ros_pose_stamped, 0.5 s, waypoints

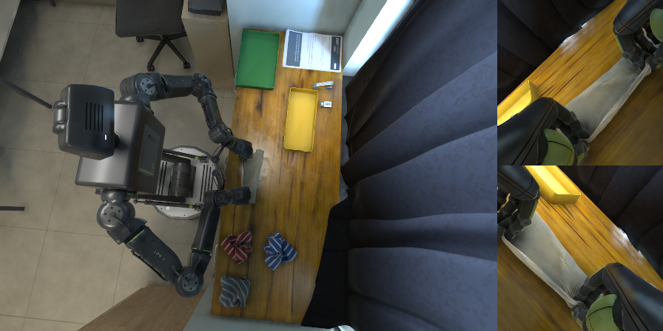R 425 -94 776, -1 2 -100, 97 25 0, 0, tips 16 45 122, 21 57 125, 4 54 124, -13 52 122, -28 54 109. L 418 76 775, 1 -3 -100, -97 24 -2, 0, tips 16 -44 122, 21 -57 125, 4 -53 124, -13 -52 122, -28 -54 109. Base. Camera 467 -190 1922, -2 20 -98, 100 8 0
right_pose: {position: {x: 0.4252, y: -0.0938, z: 0.7765}, orientation: {x: -0.614, y: -0.790, z: -0.006, w: 0.009}}
right_gripper: {position: 0.0000}
right_thumb: {thumb_x: 0.0155, thumb_y: 0.0448, thumb_z: 0.1217}
right_index: {index_x: 0.0209, index_y: 0.0569, index_z: 0.1252}
right_middle: {middle_x: 0.0039, middle_y: 0.0543, middle_z: 0.1237}
right_ring: {ring_x: -0.0126, ring_y: 0.0523, ring_z: 0.1216}
right_little: {little_x: -0.0280, little_y: 0.0541, little_z: 0.1092}
left_pose: {position: {x: 0.4184, y: 0.0760, z: 0.7755}, orientation: {x: 0.617, y: -0.786, z: 0.016, w: 0.008}}
left_gripper: {position: 0.0000}
left_thumb: {thumb_x: 0.0156, thumb_y: -0.0436, thumb_z: 0.1222}
left_index: {index_x: 0.0213, index_y: -0.0566, index_z: 0.1253}
left_middle: {middle_x: 0.0037, middle_y: -0.0534, middle_z: 0.1236}
left_ring: {ring_x: -0.0125, ring_y: -0.0517, ring_z: 0.1216}
left_little: {little_x: -0.0279, little_y: -0.0539, little_z: 0.1095}
base: {forward: 0.0000, left: 0.0000, turn_left: 0.000}

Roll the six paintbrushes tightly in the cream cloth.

right_pose: {position: {x: 0.4198, y: -0.0951, z: 0.7765}, orientation: {x: -0.614, y: -0.789, z: -0.006, w: 0.012}}
right_gripper: {position: 0.0206}
right_thumb: {thumb_x: 0.0154, thumb_y: 0.0291, thumb_z: 0.1242}
right_index: {index_x: 0.0210, index_y: 0.0648, index_z: 0.1252}
right_middle: {middle_x: 0.0038, middle_y: 0.0647, middle_z: 0.1251}
right_ring: {ring_x: -0.0126, ring_y: 0.0650, ring_z: 0.1215}
right_little: {little_x: -0.0275, little_y: 0.0668, little_z: 0.1092}
left_pose: {position: {x: 0.4123, y: 0.0771, z: 0.7759}, orientation: {x: 0.619, y: -0.785, z: 0.012, w: 0.015}}
left_gripper: {position: 0.0202}
left_thumb: {thumb_x: 0.0150, thumb_y: -0.0297, thumb_z: 0.1244}
left_index: {index_x: 0.0213, index_y: -0.0649, index_z: 0.1258}
left_middle: {middle_x: 0.0037, middle_y: -0.0647, middle_z: 0.1257}
left_ring: {ring_x: -0.0125, ring_y: -0.0651, ring_z: 0.1215}
left_little: {little_x: -0.0279, little_y: -0.0669, little_z: 0.1095}
base: {forward: 0.0002, left: 0.0000, turn_left: 0.000}
